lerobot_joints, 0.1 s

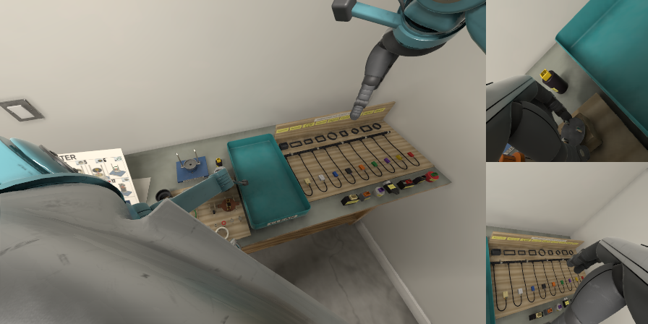R joints 90 5 -62 94 51 -112 73, 458 22 577, 0 0 -100, 100 0 0, 96, tips 15 -12 123, 21 106 124, 4 106 125. L joints 2 17 -15 76 -19 -59 75, 395 353 42, 0 -1 -100, -65 -76 1, 23, tips 15 -20 125, 15 -73 125, 6 -43 75. Torso joints 591. Base. Camera 76 41 780, 51 33 -79, 55 -84 0
{"right_j1.pos": 90.0, "right_j2.pos": 4.7, "right_j3.pos": -62.5, "right_j4.pos": 94.4, "right_j5.pos": 51.5, "right_j6.pos": -111.6, "right_j7.pos": 72.7, "right_grip.pos": 100, "right_thumb_x.pos": 15.0, "right_thumb_y.pos": -12.0, "right_thumb_z.pos": 123.1, "right_index_x.pos": 21.2, "right_index_y.pos": 105.6, "right_index_z.pos": 124.3, "right_middle_x.pos": 4.0, "right_middle_y.pos": 106.3, "right_middle_z.pos": 125.3, "left_j1.pos": 2.1, "left_j2.pos": 17.4, "left_j3.pos": -15.4, "left_j4.pos": 75.9, "left_j5.pos": -18.9, "left_j6.pos": -58.9, "left_j7.pos": 75.1, "left_grip.pos": 24, "left_thumb_x.pos": 15.2, "left_thumb_y.pos": -19.9, "left_thumb_z.pos": 124.8, "left_index_x.pos": 15.4, "left_index_y.pos": -73.2, "left_index_z.pos": 125.3, "left_middle_x.pos": 6.2, "left_middle_y.pos": -43.5, "left_middle_z.pos": 74.7, "t1.pos": 590.7, "forward.pos": 0.0, "left.pos": 0.0, "turn_left.pos": 0.0}

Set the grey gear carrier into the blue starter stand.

{"right_j1.pos": 89.9, "right_j2.pos": 4.7, "right_j3.pos": -62.4, "right_j4.pos": 94.4, "right_j5.pos": 51.5, "right_j6.pos": -111.6, "right_j7.pos": 72.7, "right_grip.pos": 100, "right_thumb_x.pos": 15.0, "right_thumb_y.pos": -12.0, "right_thumb_z.pos": 123.1, "right_index_x.pos": 21.2, "right_index_y.pos": 105.6, "right_index_z.pos": 124.3, "right_middle_x.pos": 4.0, "right_middle_y.pos": 106.3, "right_middle_z.pos": 125.3, "left_j1.pos": 2.1, "left_j2.pos": 17.4, "left_j3.pos": -15.4, "left_j4.pos": 75.9, "left_j5.pos": -18.9, "left_j6.pos": -58.9, "left_j7.pos": 75.1, "left_grip.pos": 21, "left_thumb_x.pos": 15.2, "left_thumb_y.pos": -24.1, "left_thumb_z.pos": 123.7, "left_index_x.pos": 15.4, "left_index_y.pos": -70.5, "left_index_z.pos": 125.2, "left_middle_x.pos": 6.1, "left_middle_y.pos": -44.4, "left_middle_z.pos": 74.3, "t1.pos": 590.7, "forward.pos": 0.0, "left.pos": -0.2, "turn_left.pos": 0.0}
